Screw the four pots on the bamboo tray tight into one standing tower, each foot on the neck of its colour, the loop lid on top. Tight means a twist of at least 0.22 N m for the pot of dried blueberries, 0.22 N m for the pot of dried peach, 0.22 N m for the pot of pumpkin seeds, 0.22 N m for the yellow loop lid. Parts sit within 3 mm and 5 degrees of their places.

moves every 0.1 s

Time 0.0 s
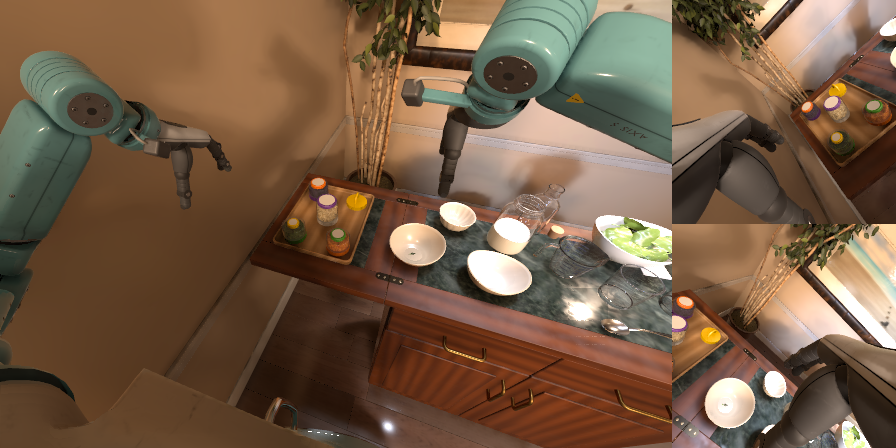C546 R546564345500600500531500595096t515488623i521606624m504606625e598533282 L441579356500600500469500405096t515512623i521394624m504394625e391575294

hold
R499504499498501504500
R498510498496503509500
R496520496491506520500
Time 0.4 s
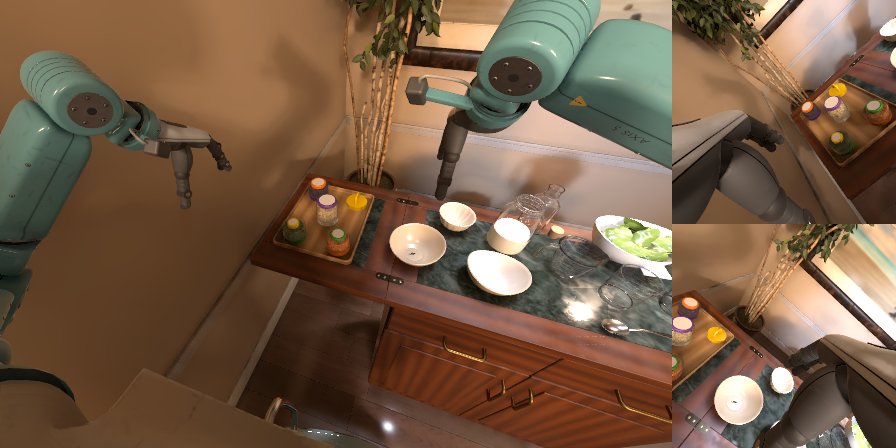C546 R545567345491600496534507594096t515488623i521606624m504606625e599534281 L441579356500600500469500405096t515512623i521394624m504394625e391575294

R493529494487510532500
R490530492484514540500
R488525492483516544500
R487515494483517545500
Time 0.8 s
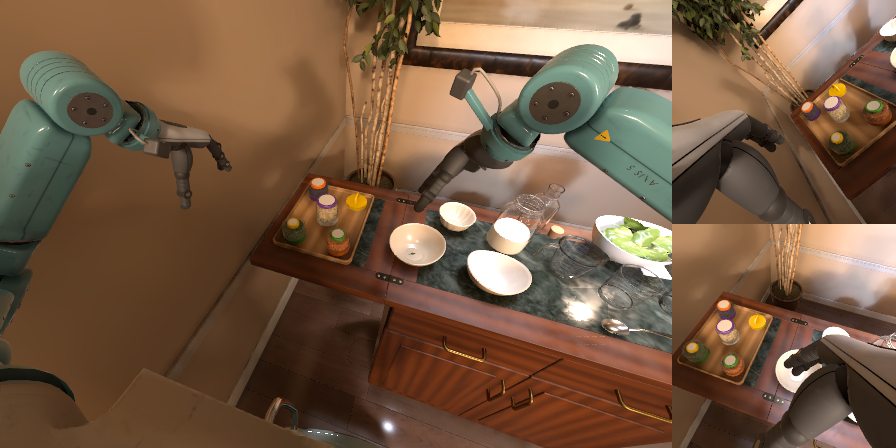C546 R538577341436575483535548580096t515488623i521606624m504606625e605550277 L441579356500600500469500405096t515512623i521394624m504394625e391575294

R489506497483519546500
R493496501484520545500
R497489504484521545500
R502482507484521544500
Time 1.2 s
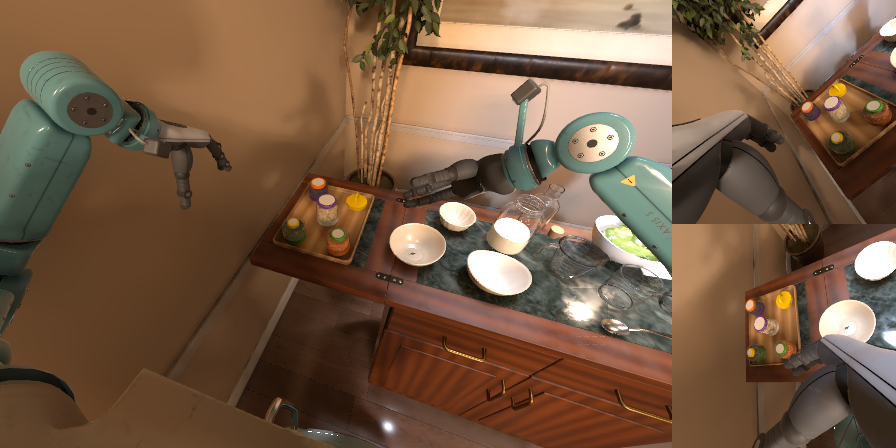C546 R534572342402517496512581557096t515488623i521606624m504606625e609567268 L441579356500600500469500405096t515512623i521394624m504394625e391575294

R508477510484521543500
R514474513484520542500
R520472514484519542500
R525472515485518541500
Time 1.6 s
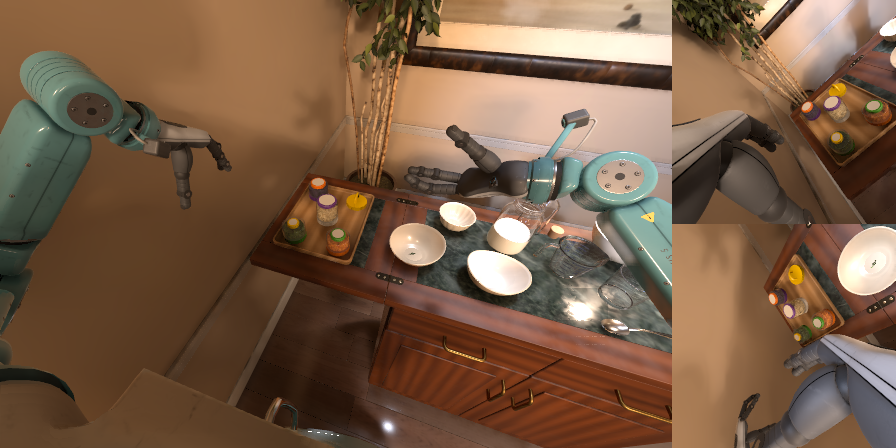C546 R542559349412461527473588539096t515488623i521606624m504606625e609579260 L441579356500600500469500405096t515512623i521394624m504394625e391575294

R529472514485517540500
R533474514485516539500
R536476513486515539500
R538480512486514539500
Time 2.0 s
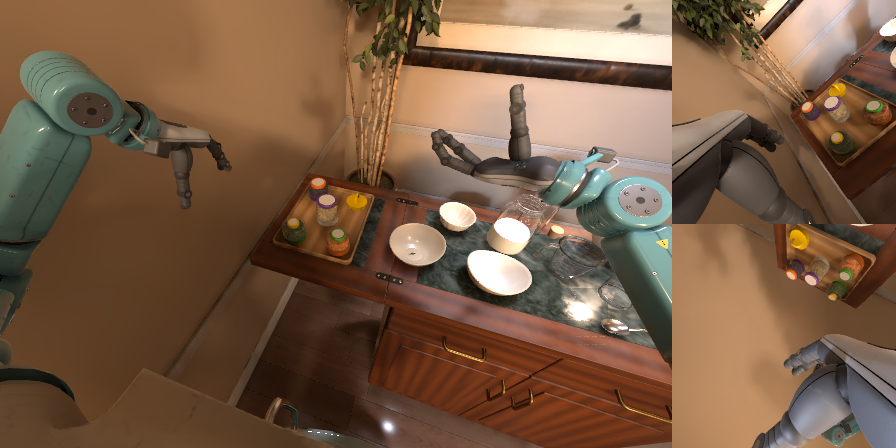C546 R557547356454430555435569532096t515488623i521606624m504606625e607586254 L441579356500600500469500405096t515512623i521394624m504394625e391575294

R540483511487512539500
R542487510487511540500
R544492509487511540500
R544498507487511538500
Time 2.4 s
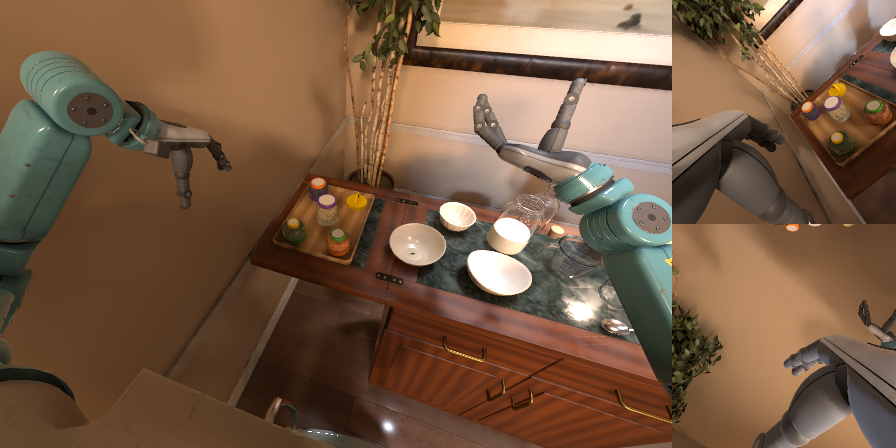C546 R577542360505431572411530535096t515488623i521606624m504606625e605591250 L441579356500600500469500405096t515512623i521394624m504394625e391575294

R544505505487510537500
R542513503486510535500
R541518503486511533500
R538523501486511530500
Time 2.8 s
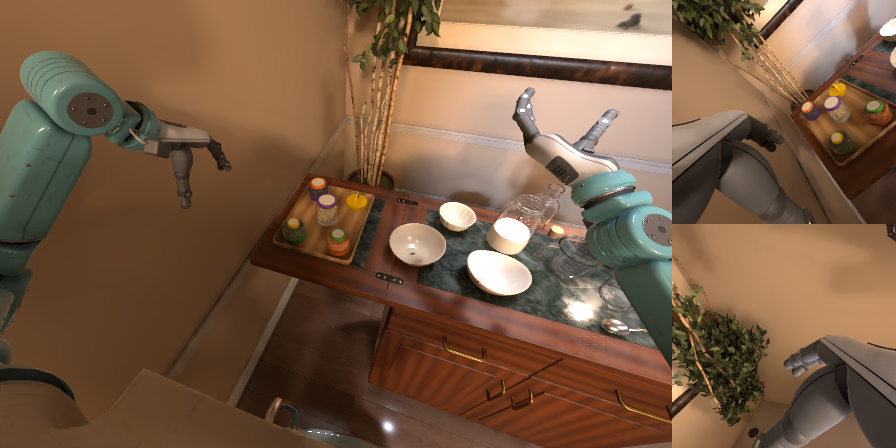C546 R596549362545459579412493546096t515488623i521606624m504606625e610589245 L441579356500600500469500405096t515512623i521394624m504394625e391575294

R535529500485511529500
R529534498483512529500
R523536496482511531500
R514538494482510532500
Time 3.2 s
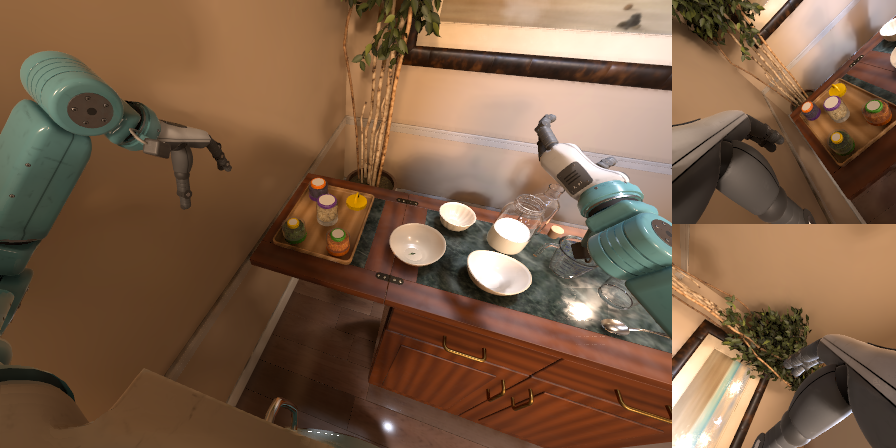C546 R608565361566502575428471563096t515488623i521606624m504606625e617583242 L441579356500600500469500405096t515512623i521394624m504394625e391575294

R507537491483510533500
R502532491486508529500
R499523492490506521500
R499513495494503511500
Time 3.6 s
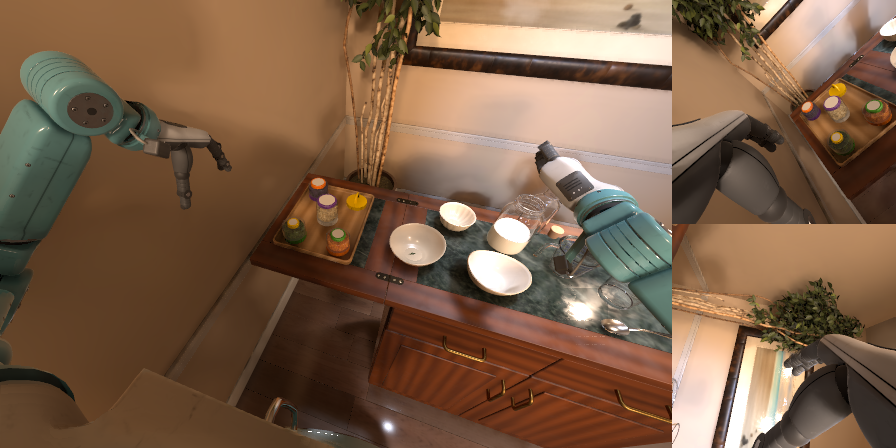C546 R609578357565539565448461576096t515488623i521606624m504606625e617583242 L441579356500600500469500405096t515512623i521394624m504394625e391575294

R499505498497501504500
hold
R500500500500500500500
hold
R498501500499500501500t500503501i500497501m500497500 L502501499t500497501i500503501m500503500
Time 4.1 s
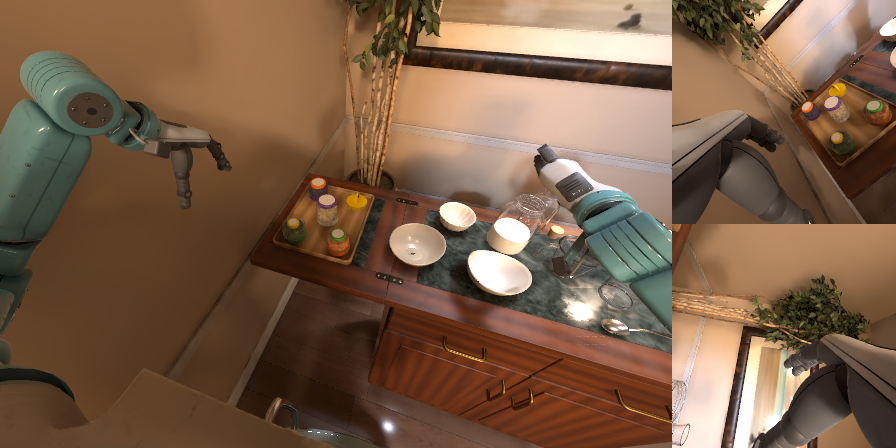C546 R609579357565541564449461577096t515488623i521606624m504606625e617583242 L441579356500600500469500405096t515512623i521394624m504394625e391575294

R490504498493500505500t500505501i500495501m500495500e503493505 L510505497t500496501i500505501m500505500
R480510495486500511500m500495500e502489512 L521510495t500495501m500505500
R469516492477500518500t500505501i500494500m500495500 L535516492t500496501i500506500m500505500
R459522490471498523500t500505500m500495500 L546521488t500495500m500505500
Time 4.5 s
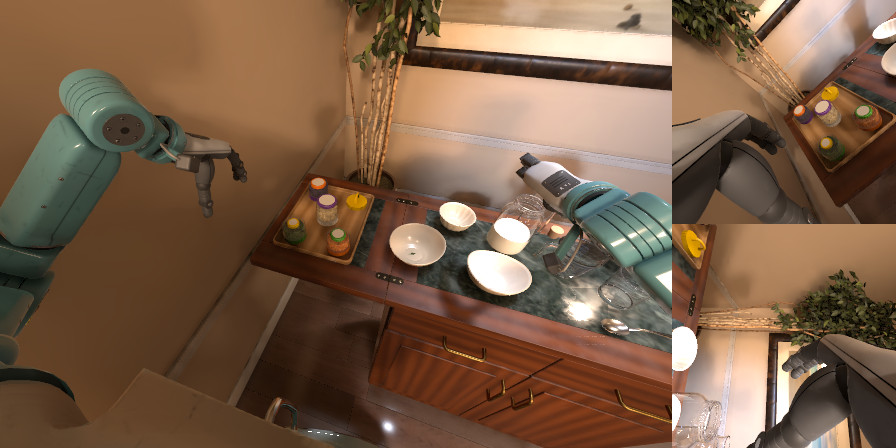C546 R599585354554567551455472585091t515494624i521598625m504600625e617579247 L452585353500600500469500405091t515507624i521402625m504400625e394578296

R454525489467495526500t500502500i500499500m500499500 L552525486t500496501i500502501m500501500
R454527488467494527500t500509501i500496501m500498500 L553526486500500498500t500486501i500507501m500504500
R455526488469492528500t500501500i500499500m500498500 L553525487498500493500t500499500i500501500m500501500
R458525489473491527500t500505501i500495501 L552525487496500488500t500493501i500506500m500504500
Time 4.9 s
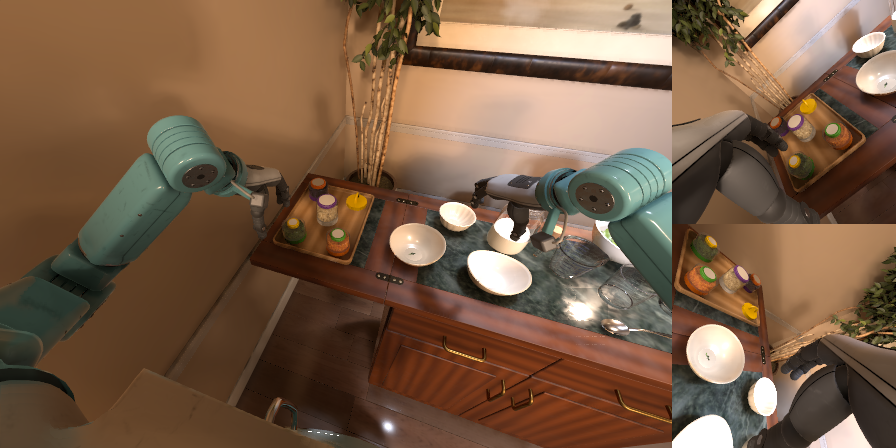C546 R579597348519597516453494588082t515500625i521595626m504597625e612576258 L474595347506600498469500405079t515498625i521406626m504403625e407587301

R467519492479493522500t500508500i500494500m500496500 L551526487494501482500t500505499i500496499m500501500
R478513495486495516500t500498500i500501500m500499500 L550527486492501477500t500504499i500498499
R489507497493497509500 L549527487492500475500m500499500
R496503499498499503500t500493499m500501500 L549526487492500475500i500499500
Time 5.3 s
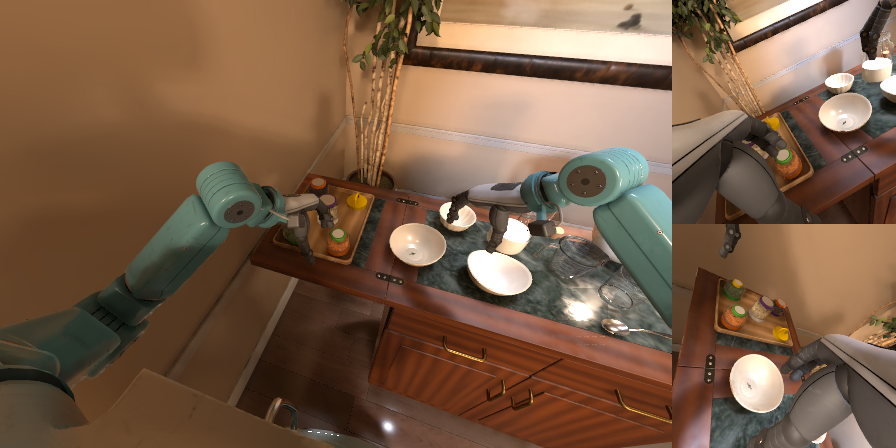C546 R570602345500600500448500585081t515499625i521595626m504596625e608577262 L496606341536592488468500405083t515502625i521404625m504404625e417599293

L550526487492500475500
L549527487492500475500
L547527488492500476500
L543525489493500478500
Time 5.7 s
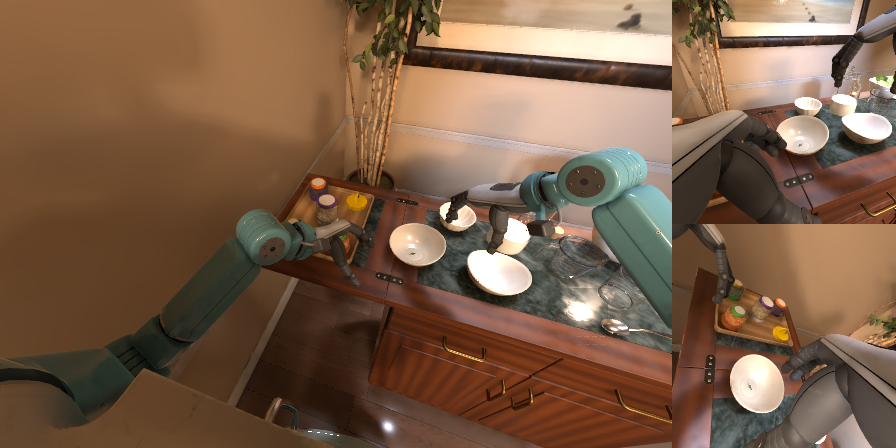C546 R570602345500600500448500585084t515497624i521596626m504596625e608577262 L518616336565573477468499405084t515503624i521404625m504404625e426609281

L533519492495499483500
L522513495497499489500
L510506497499500494500
L503502499
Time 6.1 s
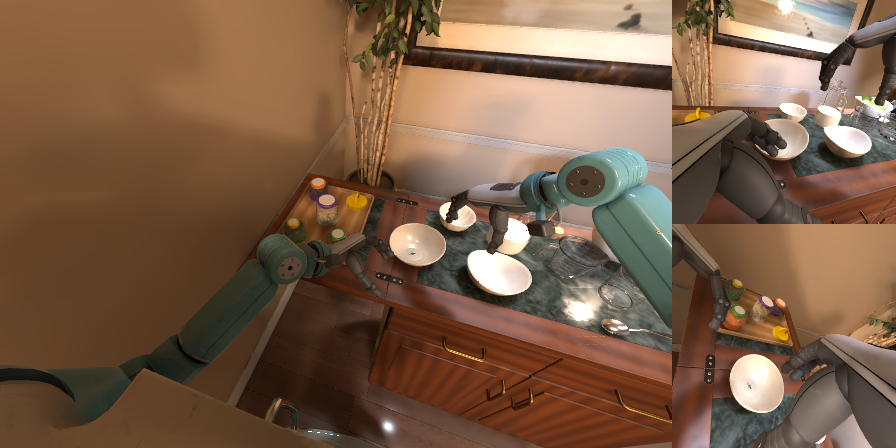C546 R570602345500600500448500585084t515497624i521596626m504596625e608577262 L526620334575561475468500405084t515503624i521404625m504404625e431612274

hold
hold
hold
B503501503
B512503513
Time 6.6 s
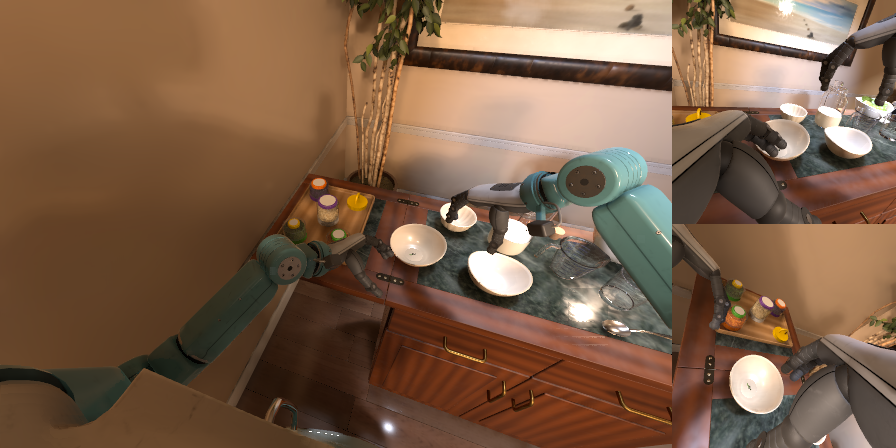C546 R570602345500600500448500585084t515497624i521596626m504596625e608577262 L526620334575562475468501405084t515503624i521404625m504404625e431612275

R500500501 B524507525
B536511537
B546515547
R499501502 B553517555
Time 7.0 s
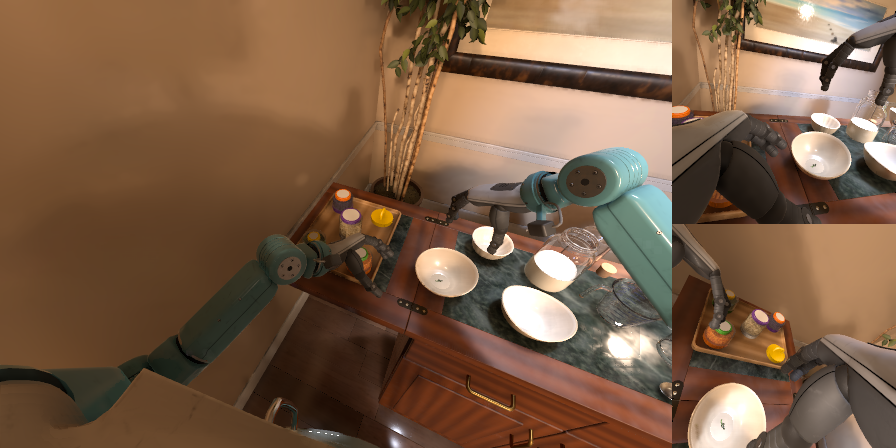C546 R570602345500600500448500585084t515497624i521596626m504596625e608577257 L526620334575562475468500405084t515503624i521404625m504404625e432612273

B557519560
B560520563
B560520564
B558519561
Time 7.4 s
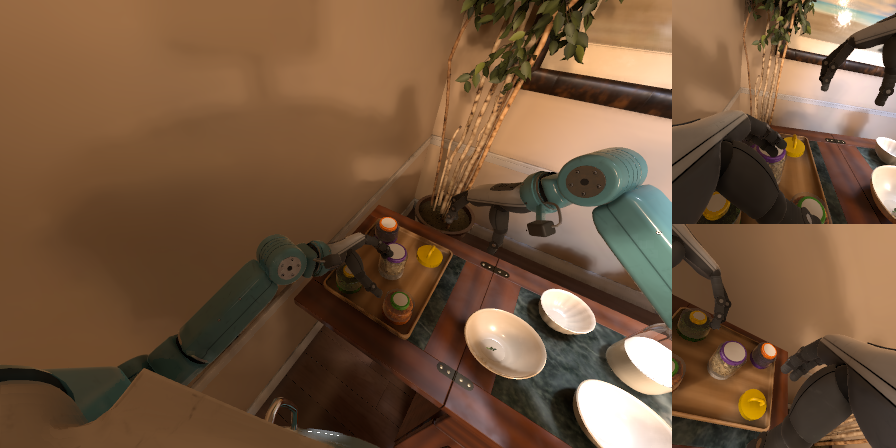C546 R570602345500600500448500585084t515497624i521596626m504596625e608577256 L526620334575562475468500405084t515503624i521404625m504404625e432612272

B553518556
B545515548
B536512538
B526508527
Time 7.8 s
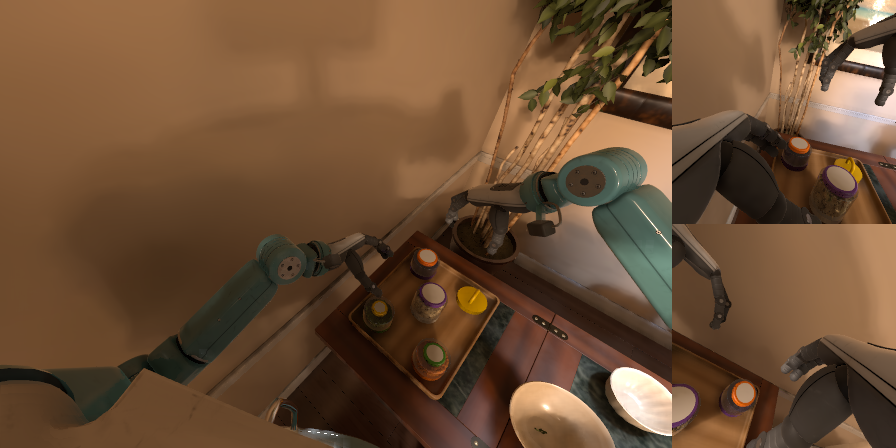C546 R570602345500600499448500585084t515497624i521596626m504596625e608577259 L526620333575561475468500405084t515503624i521404625m504404625e432612273

B515504516
hold
hold
hold
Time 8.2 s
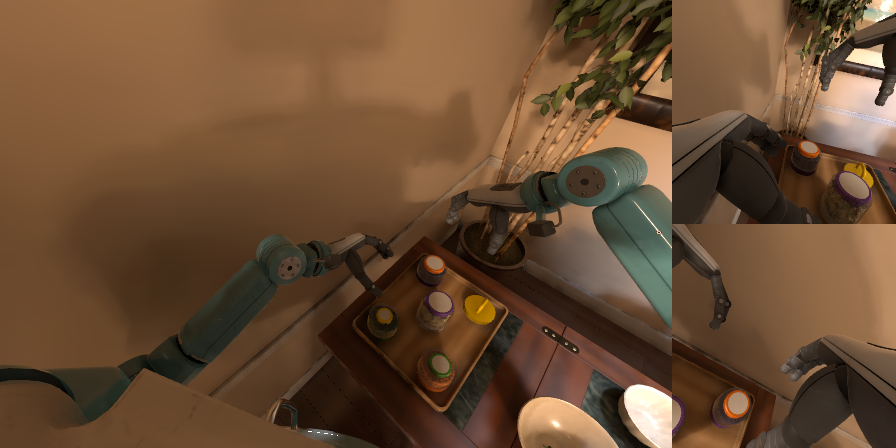C546 R570602345500600500448500585084t515497624i521596626m504596625e608577263 L526620334575562475468500405084t515503624i521404625m504404625e431612275

hold
hold
hold
hold
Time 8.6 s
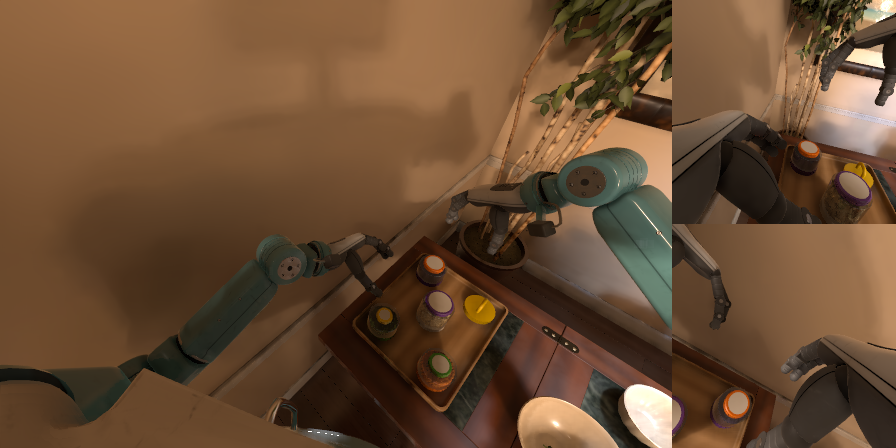C546 R570602345500600500448500585084t515497624i521596626m504596625e608577262 L526620334575562475468500405084t515503624i521404625m504404625e431612274

R494504507
R487512516500499500500
R484526520500494500500
R486538518500488500500
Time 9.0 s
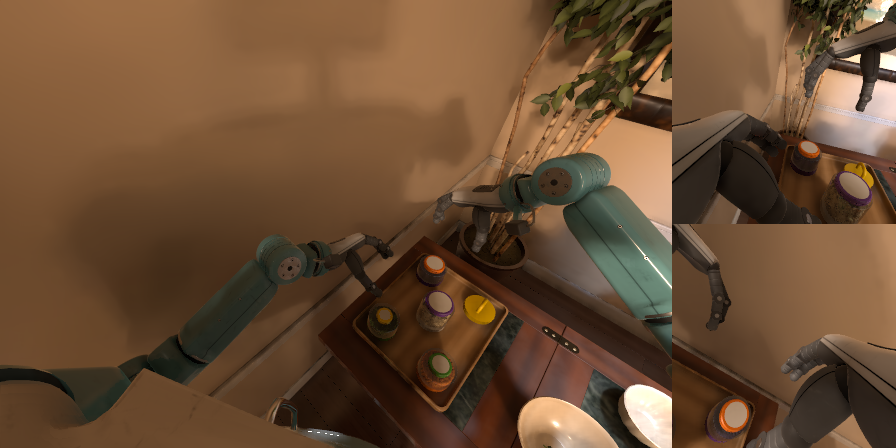C546 R565610351500600499443500582084t515497624i521596626m504596625e603578266 L526620334575562475468500405084t515503624i521404625m504404625e432612274

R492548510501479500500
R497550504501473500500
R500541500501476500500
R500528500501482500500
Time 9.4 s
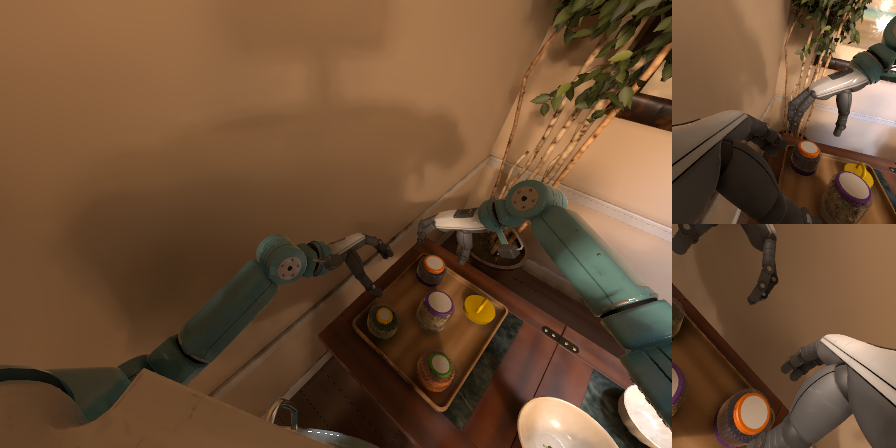C546 R564628353500600500420500560084t515497624i521596626m504596625e595580270 L526620334575562475468500405084t515503624i521404625m504404625e431612274

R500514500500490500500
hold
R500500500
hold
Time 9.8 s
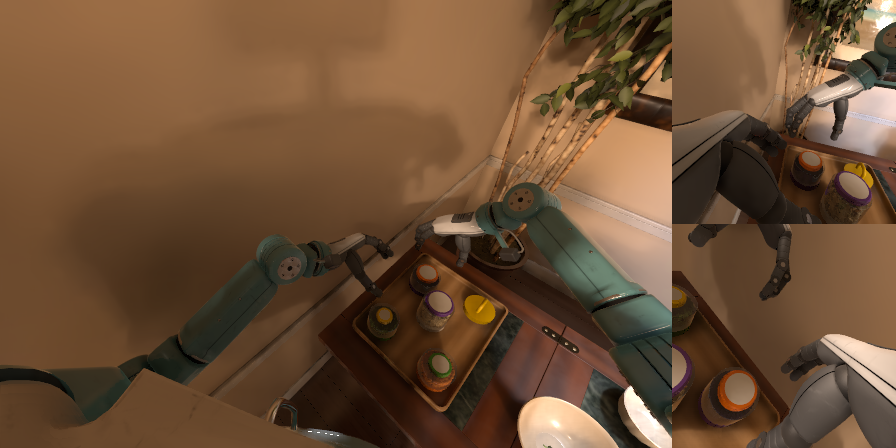C546 R564630353500600500416500555084t515497624i521596626m504596625e593580272 L526620334575562475468500405084t515503624i521404625m504404625e431612274

hold
hold
R494496492500499500500
R487492484500495500500
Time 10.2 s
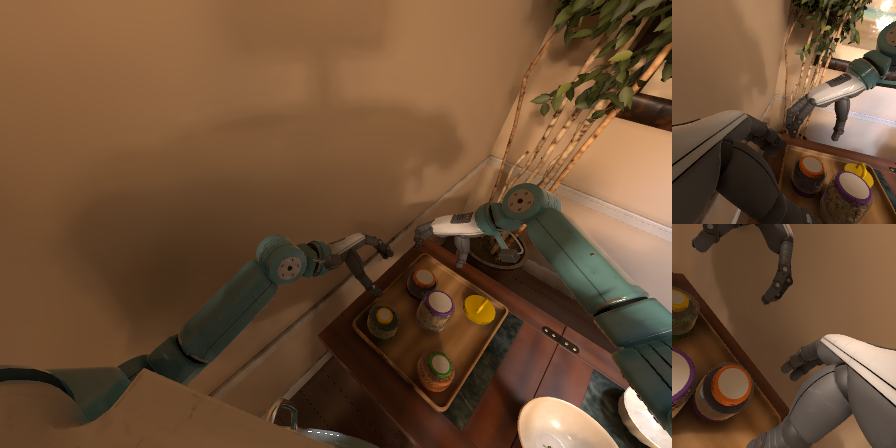C546 R562629351500600500416500554084t515497624i521596626m504596625e594580271 L526620334575562475468500405084t515503624i521404625m504404625e431612274

R484493480500482500500
R484496481500470500500
R487503485500475500500
R490509490500487500500
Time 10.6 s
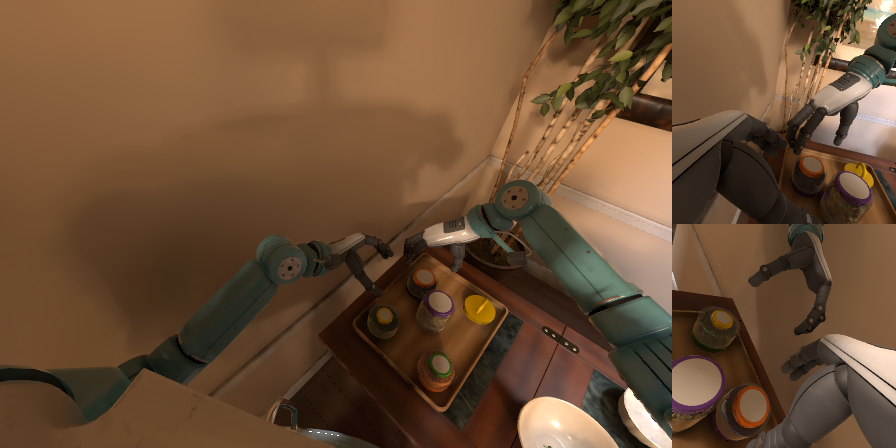C546 R556629344500600500403500525084t515497624i521596626m504596625e593580272 L526620334575562475468500405084t515503624i521404625m504404625e431612274

R496508494
R499503498
hold
hold
hold
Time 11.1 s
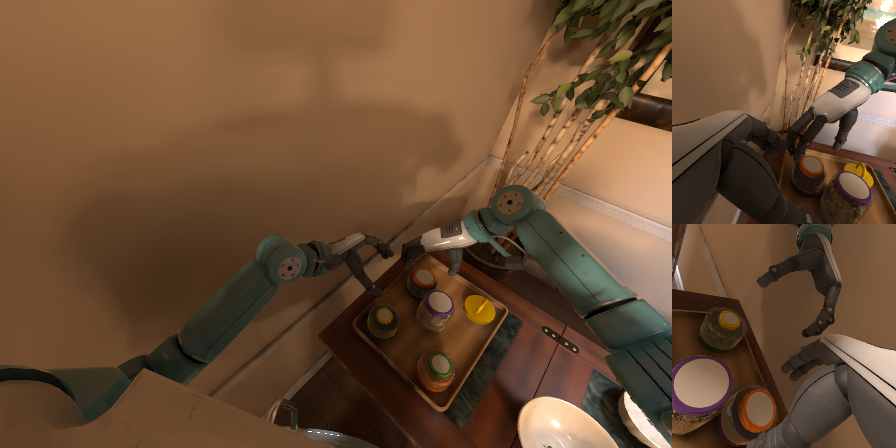C546 R555630343500600500403500523084t515497624i521596626m504596625e592581271 L526620334575562475468500405084t515503624i521404625m504404625e431612274

R500510500
R500521500
R499530500
R500532500t500503500i500499500m500497500
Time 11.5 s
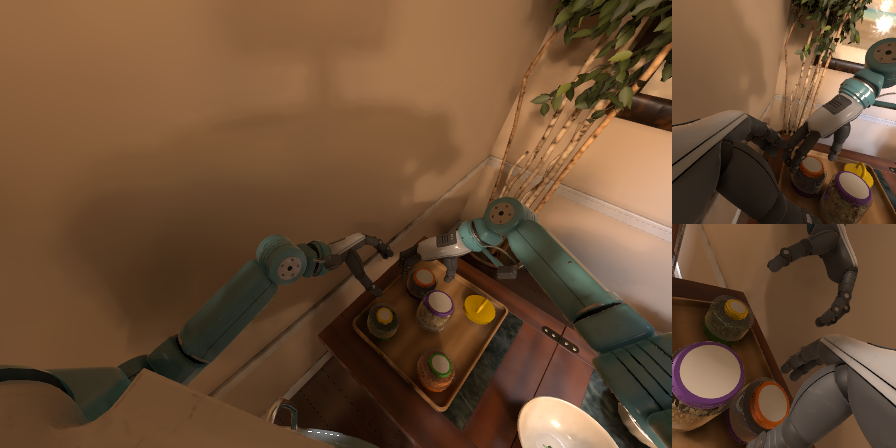C546 R555639343500600500403500523084t515497624i521596626m504596625e590583271 L526620334575562475468500405084t515503624i521404625m504404625e431612274

R500527500t500509500i500493500m500492500
R500519500t500512500i500490500m500488500
R500510500t500512500i500490500m500488500
Rt500510500i500490500m500495500
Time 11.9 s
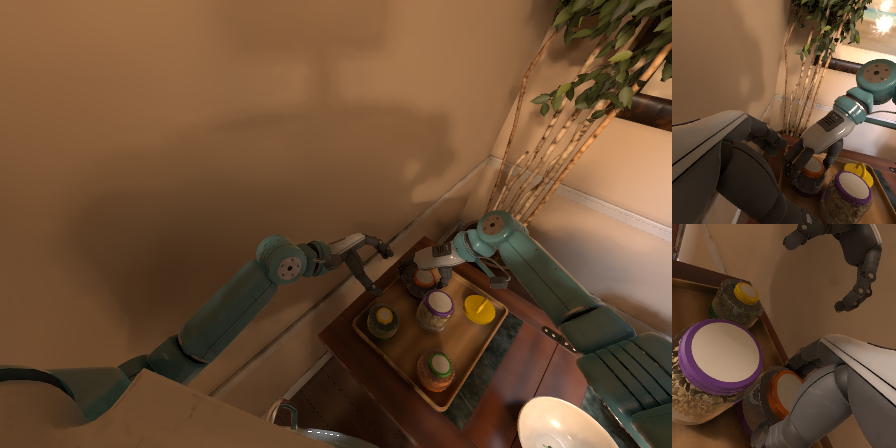C546 R555646343500600500403500523063t515507624i521585626m504585625e586585272 L526620334575562475468500405084t515503624i521404625m504404625e431612274

Rt500501500i500502500m499500500
Rt500512500i500495500m500497500
Rt501524498i499488499m500492499
R500496500t502532495i499480498m501488498
R500487502
R499472505500498500500t502532494i499479498m501486498
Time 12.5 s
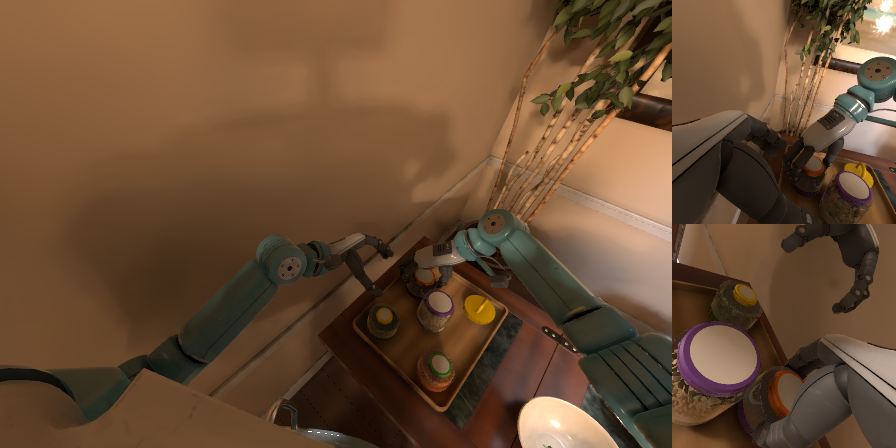C546 R555644343500600500403500523060t515510625i521586626m504585625e587584272 L526620334575562475468500405084t515503624i521404625m504404625e431612274

R499458506500494500500
R498451503500483500500
R499454496500467500500i499479497
R498462486500456500500
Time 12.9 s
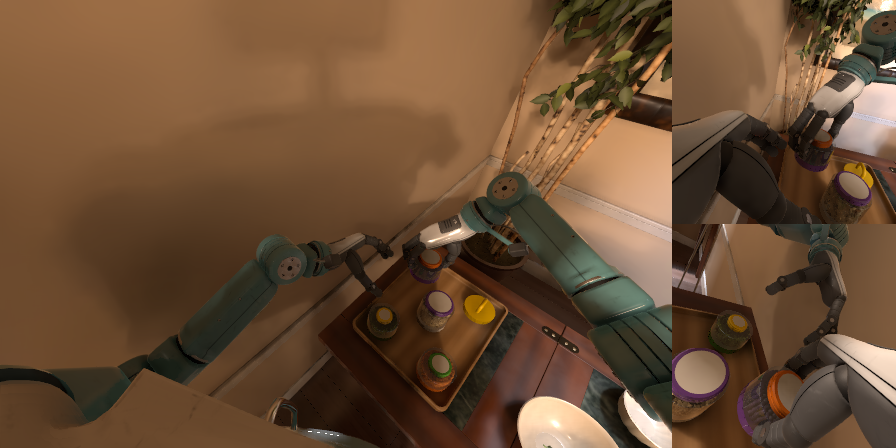C546 R555626344500600501400500499060t515510625i521585626m504585626e587575278 L526620334575562475468500405084t515503624i521404625m504404625e431612274

R498471475500452500500e490474517
R499480467499452500500e499481508 L504503499
R500488463499453500500t501531494i499481498m501488498e508484504 L512508496
R500494466499460500500e511487501 L523516493
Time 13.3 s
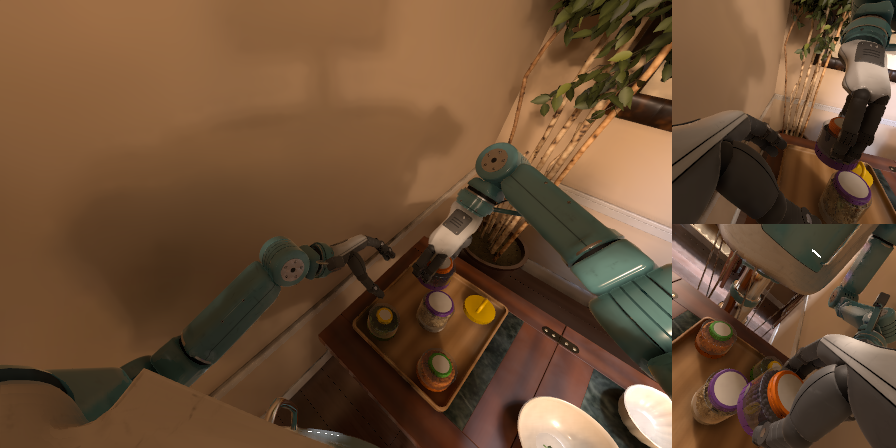C546 R554617332500600501423501436060t515510625i521585626m504584626e586566283 L528622333575562475468500405084t515503624i521404625m504404625e433613274

R500497474499470500500t501530495i499482498e509490500 L534524490e521504496
R500499484499482500500t502529495e505493500 L541530488e519501503
R500500493499492500500m501489498 L543533487e518499510
R500500498i499483498 L540531488e520498508
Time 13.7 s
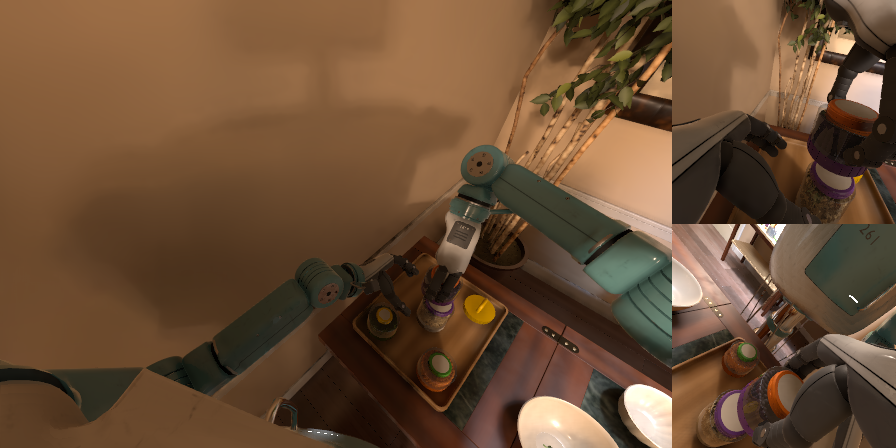C546 R554616325500600500445501417060t515510625i521585626m504584626e589563283 L544633329575562475468500405084t515503624i521404625m504404625e441613275

Rt501528495 L534528488e524500501
L527522490t500494500i500505500m500506500e523501496
L519516493t500489500i500511500m500511500e518501495
L511509497t500488500i500511500m500512500e511500497
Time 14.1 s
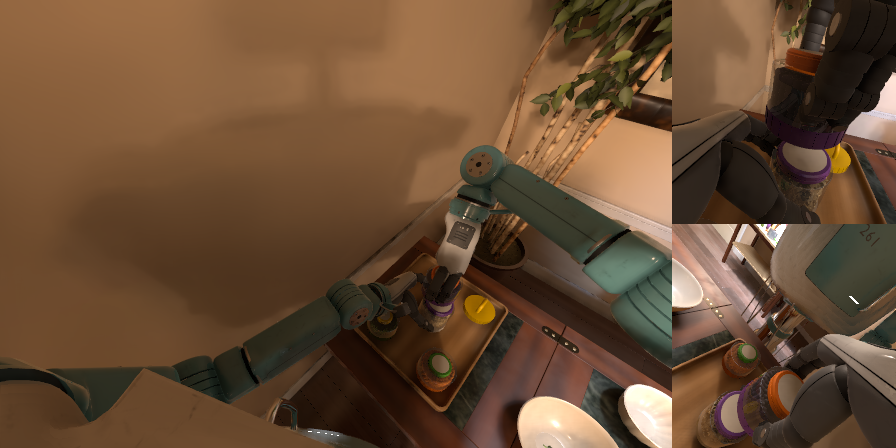C546 R554616325500600500445500416060t515509625i521585625m504584626e589563283 L555643325575561475468500405074t515498625i521409626m504409625e450613275

L504504499t500489500i500511500m500512500e505500498
Lt500498500i500501500m500501500e501500499
L500500499t500486500i500507500m500502500
Rt501527496i499484499 Lt501473497i499514499m500506499
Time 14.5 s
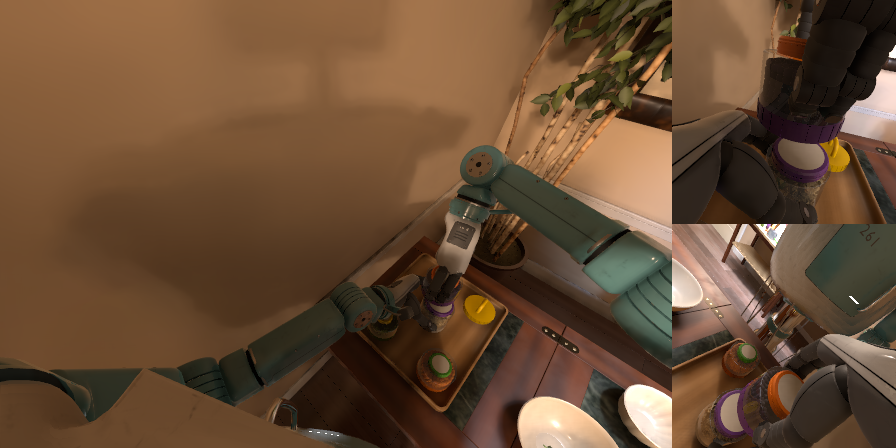C546 R554616325500600500445500416060t515509625i521585625m504584626e589563283 L557644324575562475468500405063t515493625i521414626m504414625e451613274

Lt502468495i499519498m500509498
Lt502470495m500510498
R501501500 Lt502468494i500523497m500513498
R504505499
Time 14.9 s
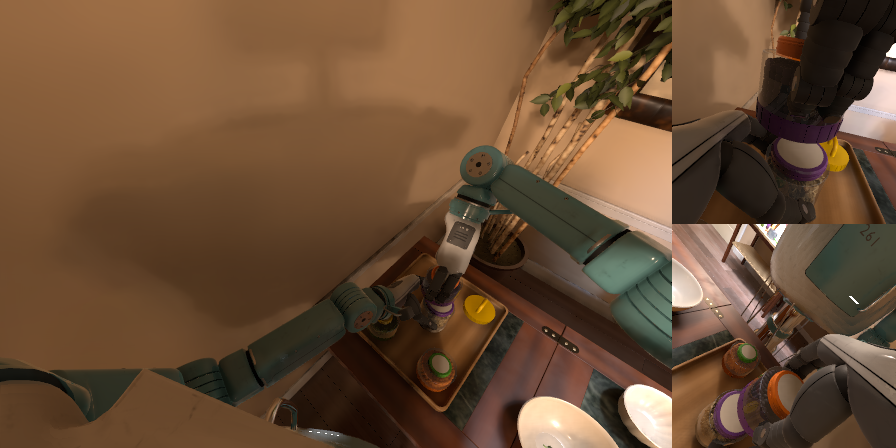C546 R554616325500600500445500416060t515510625i521585626m504584626e589563283 L557644324575562475468500405061t515490625i521414625m504414625e451613274

R508511498e506498498
R510518498t502528495i499483498e505500498
R509521499
R505519499
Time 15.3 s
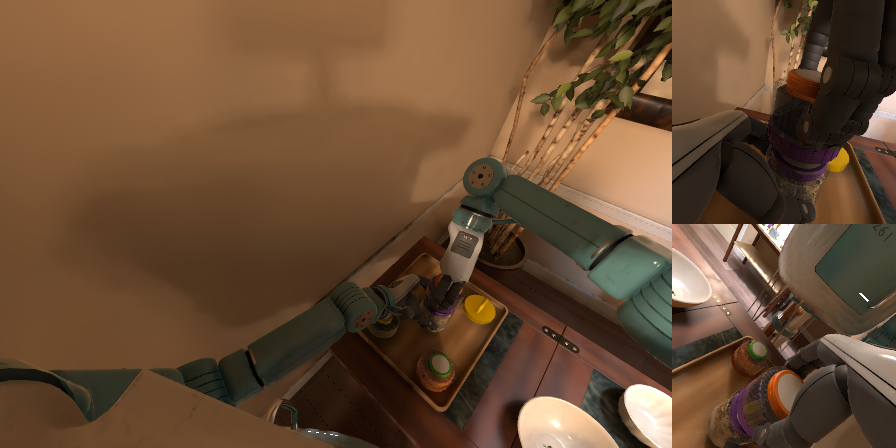C546 R558623324500600500445500416060t515510624i521585626m504584626e590564282 L557644324575562475468500405061t515490625i522415625m504415625e451613274

R502513499
R500509500
R500506500 Lt502469494i499521497
R500504500500503500500
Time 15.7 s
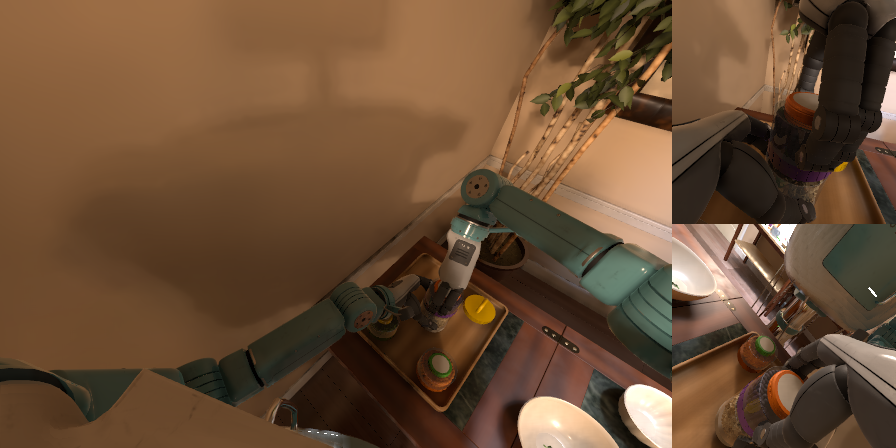C546 R558627324500600500445500416060t515510624i521585626m504584626e589566282 L557644324575562475468500405061t515490625i521415625m504415625e451613274

R500502500500508500500t501527496
R500501500500519500500
R500501500500531500500 Lt502470495i499520498m500511498
R500501500500544500500t502526496i499484499
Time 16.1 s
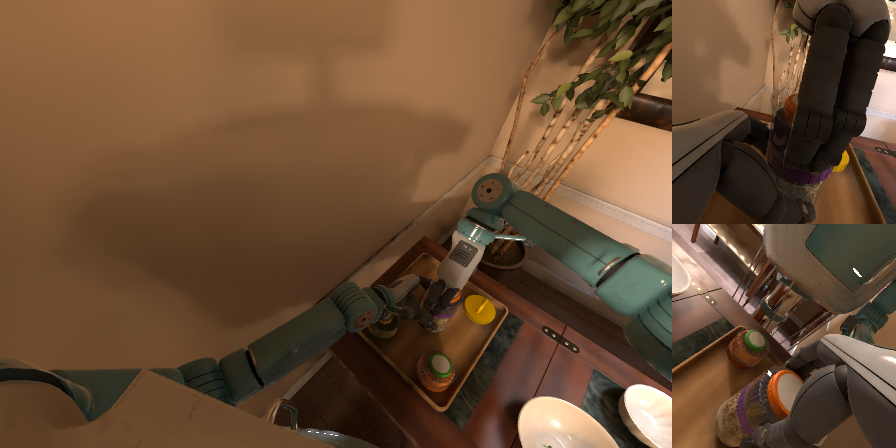C546 R558627324500600500426500433060t515510624i521585626m504584625e595568278 L557644324575562475468500405061t515491625i521415625m504415625e451613274

R500502500500554500500 Lt502471495
R500502500500559500500 Lt502472495i500519498
R500502501500559500500
R500502501501557500500
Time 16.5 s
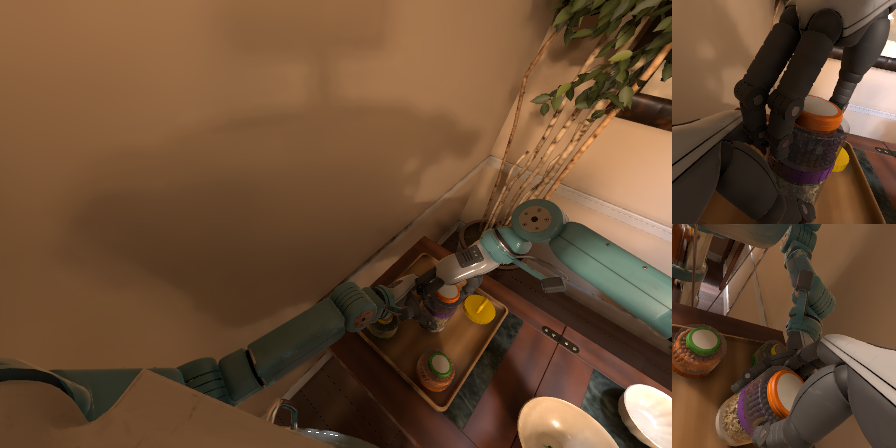C546 R558628324501600500400501506060t516510624i521585626m504584625e611574262 L557644324575562475468500405061t515491624i521415625m504415625e451613274

R499502501501555500500
R499502500500555501500e508521466
R499502500500555501500e491540467 Lt502473496i499519498
R500502501500557500500e481543475
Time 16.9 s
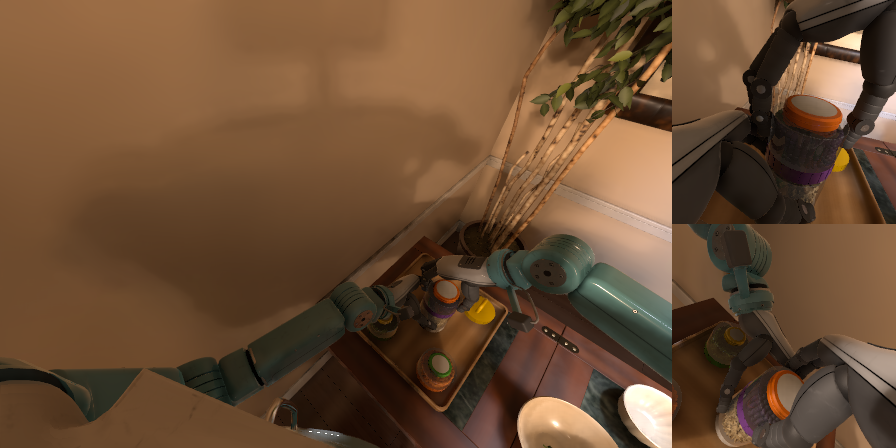C546 R558628324500600499433501574060t515509624i521584626m504584625e615582248 L557644324575562475468500405061t515491624i521415625m504415625e451613274

R500502502501559499500
R500502502501560499500
R501502502501560500500
R501502502501556500500
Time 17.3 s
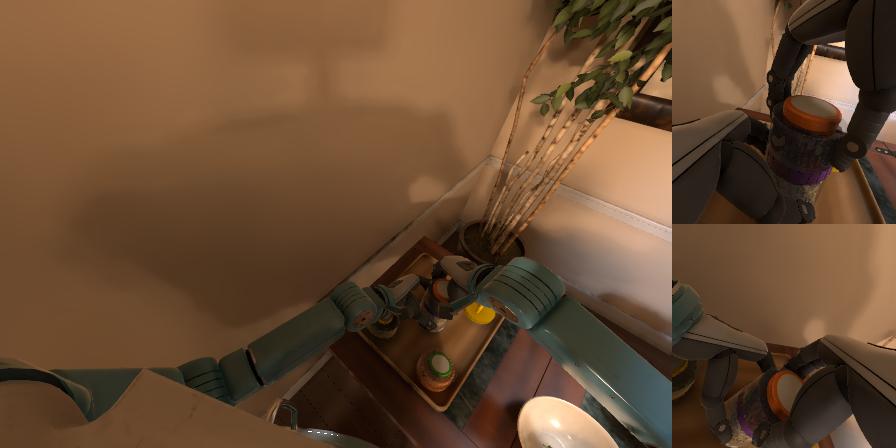C546 R558628324500600500510500600060t515508624i521584626m504583625e603596246 L557644324575562475468500405061t515491624i521415625m504415625e451613274

R501502502500550499500
R501502501500539499500
R500502501500527499500
R500502501500515499500
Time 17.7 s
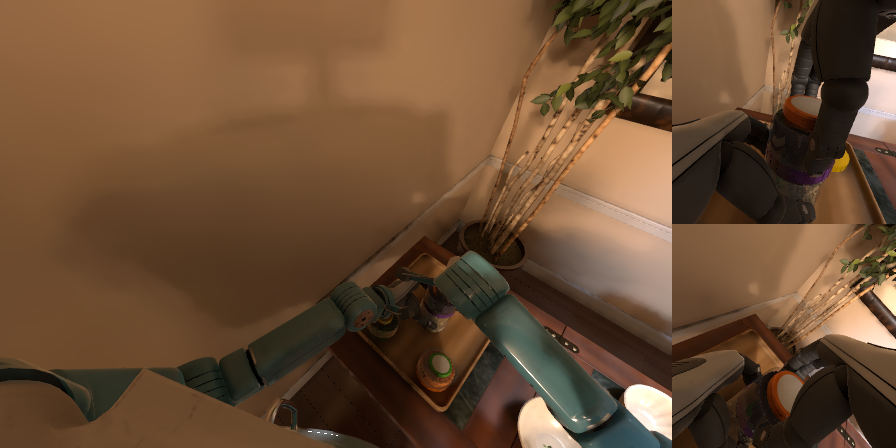C546 R558628324499600500562500579060t514508624i521583626m504583625e588602251 L557644324575562475468500405061t515491624i521415625m504415625e451613274

hold
hold
R500500500500500500500t504528496i499486498m500491498
hold
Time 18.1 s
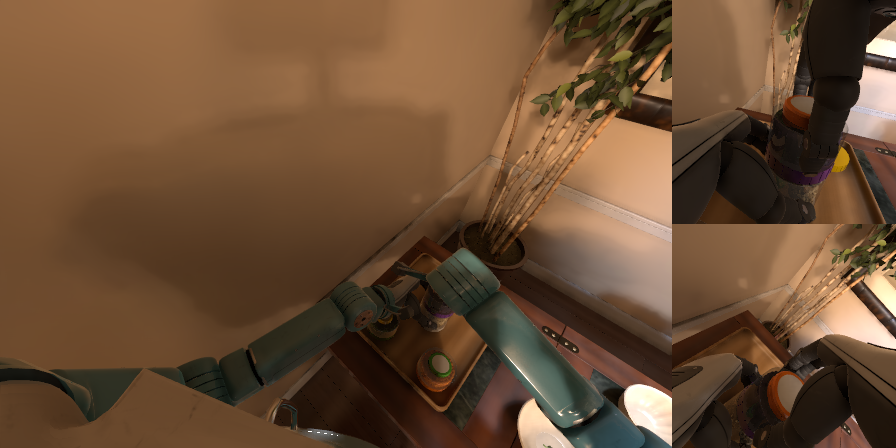C546 R558628324500600500566500576060t514508624i521584626m504583625e587602252 L557644324575562475468500405061t515491624i521415625m504415625e451613274

hold
hold
hold
R500500500
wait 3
R500501501500502500500t502517499i499491500m500495500
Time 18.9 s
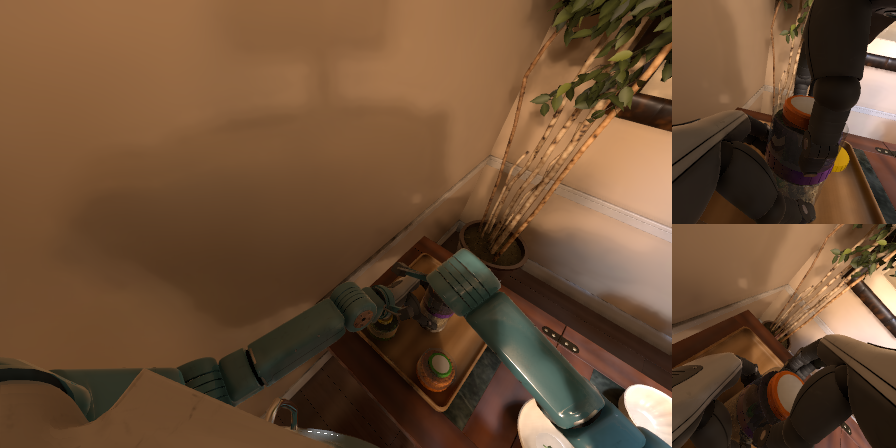C546 R558628324500600500565500576060t515508624i521584625m504583625e587602251 L557644324575562475468500405061t515491624i521415625m504415625e451613274

R501502501500504500500t500503500i500499500m500499500
R501502501500501499500t500499500i500501500m500501500 Lt501473496m501511498
R500502500500494499500t500499500i500502500m500502500
R500501500500482500500t501499500i500503500m500503500
